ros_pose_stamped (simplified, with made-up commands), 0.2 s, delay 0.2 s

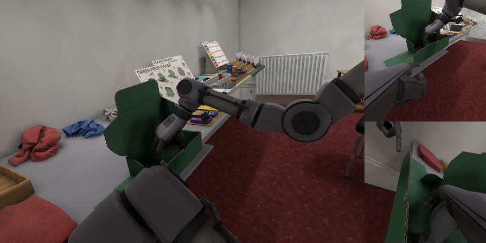R 647 -60 798, 14 -5 -99, 42 91 2, 66, tips 14 7 124, 24 87 125, 5 88 125, -11 41 64, -27 38 58. L 437 171 793, -29 -45 -84, -90 42 9, 0, tips 31 -82 89, 30 -143 96, 5 -40 64, -11 -38 59, -27 -36 54. Base. Camera 230 396 1150, 57 -74 -36, -81 -57 -11
right_pose: {position: {x: 0.6470, y: -0.0604, z: 0.7978}, orientation: {x: 0.217, y: 0.973, z: -0.008, w: 0.075}}
right_gripper: {position: 0.0656}
right_thumb: {thumb_x: 0.0142, thumb_y: 0.0068, thumb_z: 0.1242}
right_index: {index_x: 0.0242, index_y: 0.0872, index_z: 0.1250}
right_middle: {middle_x: 0.0050, middle_y: 0.0877, middle_z: 0.1249}
right_ring: {ring_x: -0.0114, ring_y: 0.0407, ring_z: 0.0640}
right_little: {little_x: -0.0271, little_y: 0.0377, little_z: 0.0579}
left_pose: {position: {x: 0.4372, y: 0.1710, z: 0.7925}, orientation: {x: 0.528, y: -0.802, z: 0.113, w: 0.257}}
left_gripper: {position: 0.0000}
left_thumb: {thumb_x: 0.0308, thumb_y: -0.0821, thumb_z: 0.0889}
left_index: {index_x: 0.0303, index_y: -0.1434, index_z: 0.0964}
left_middle: {middle_x: 0.0050, middle_y: -0.0403, middle_z: 0.0641}
left_ring: {ring_x: -0.0112, ring_y: -0.0377, ring_z: 0.0586}
left_little: {little_x: -0.0268, little_y: -0.0360, little_z: 0.0544}
base: {forward: 0.0000, left: 0.0000, turn_left: 0.000}

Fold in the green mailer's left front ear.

right_pose: {position: {x: 0.6432, y: -0.0619, z: 0.7860}, orientation: {x: 0.215, y: 0.974, z: -0.004, w: 0.072}}
right_gripper: {position: 0.0657}
right_thumb: {thumb_x: 0.0154, thumb_y: 0.0066, thumb_z: 0.1237}
right_index: {index_x: 0.0242, index_y: 0.0879, index_z: 0.1252}
right_middle: {middle_x: 0.0050, middle_y: 0.0871, middle_z: 0.1249}
right_ring: {ring_x: -0.0115, ring_y: 0.0408, ring_z: 0.0635}
right_little: {little_x: -0.0271, little_y: 0.0377, little_z: 0.0580}
left_pose: {position: {x: 0.4455, y: 0.1363, z: 0.7868}, orientation: {x: 0.526, y: -0.802, z: 0.111, w: 0.259}}
left_thumb: {thumb_x: 0.0309, thumb_y: -0.0826, thumb_z: 0.0886}
left_index: {index_x: 0.0306, index_y: -0.1433, index_z: 0.0965}
left_middle: {middle_x: 0.0050, middle_y: -0.0397, middle_z: 0.0643}
left_ring: {ring_x: -0.0112, ring_y: -0.0378, ring_z: 0.0585}
left_little: {little_x: -0.0270, little_y: -0.0367, little_z: 0.0540}
base: {forward: 0.0000, left: -0.0002, turn_left: 0.000}
